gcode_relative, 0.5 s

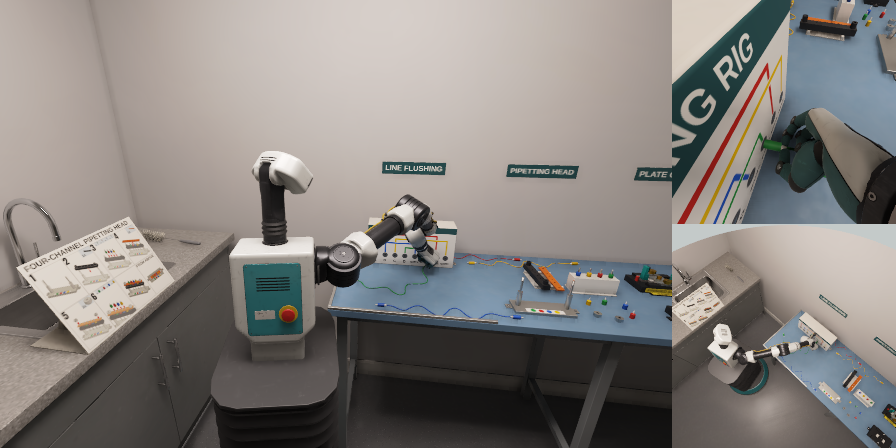R 566 -613 34, 53 7 -84, -25 -94 -23, 0, tips 16 38 105, 21 54 108, 7 45 63, -10 43 56, -22 42 51. Base. Camera -821 -113 746, 94 -6 -34, -6 -100 0

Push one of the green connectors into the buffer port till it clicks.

G91 G1 X-9.2 Y2.5 Z-1.1 A0.0 B0.1 C0.0 S0.0
M100 (base) 0.3 -0.1 0.1
